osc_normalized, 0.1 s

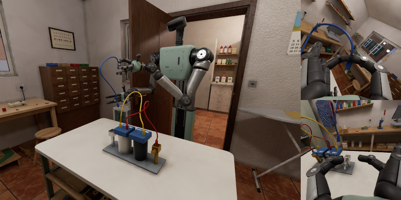R 568 -152 265, 86 50 -8, 50 -87 -4, 32, tips 0 -25 129, 23 103 129, 0 24 130, -23 102 129. L 583 -115 534, 89 -44 13, -43 -69 59, 0, tips 0 9 130, 23 -78 145, 0 -7 133, -23 -77 146. Base. Camera 1098 672 521, -70 -67 -25, -69 72 2

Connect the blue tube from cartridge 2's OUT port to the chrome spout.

[0.046, 0.063, 0.022, 0.002, 0.007, 0.012, 0.59, 0.000, 0.016, -0.009, 0.000, 0.000, 0.000, 0.000, -0.029, -0.012, 0.000, -0.009, 0.004, 0.000, 0.000, 0.000, 0.000, 0.000, 0.000, 1.00, 0.000, 0.000, 0.000, 0.000, 0.000, 0.000, 0.000, 0.000, 0.000, 0.000, 0.000, 0.000, 0.000, 0.000, 0.000]
